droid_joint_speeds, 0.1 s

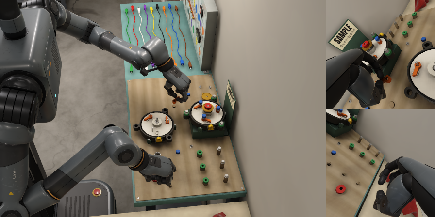R joints -16 32 -6 141 17 -82 24, 429 -280 116, 0 0 -100, 100 1 0, 4, tips 18 32 108, 25 61 109, 6 44 75, -13 40 66. L joints 21 40 -39 118 32 -68 22, 534 89 85, 1 0 -100, -83 56 -1, 0, tips 16 -37 107, 25 -55 109, 6 -44 64, -13 -42 57. Torso joints 725. Base. Camera 367 -922 1148, 7 67 -74, 99 -10 1

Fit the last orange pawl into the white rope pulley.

[0.01, 0.00, 0.00, 0.00, 0.00, 0.00, 0.00, 0.96, 0.000, 0.000, 0.000, 0.000, 0.000, 0.000, 0.000, 0.000, 0.000, 0.000, 0.000, 0.000, 0.33, 0.12, -0.16, 0.01, 1.13, 0.14, -1.29, 1.00, 0.000, 0.000, 0.000, 0.000, 0.000, 0.000, 0.000, 0.000, 0.000, 0.000, 0.000, 0.000, 0.000, 0.000, 0.000, 0.00]
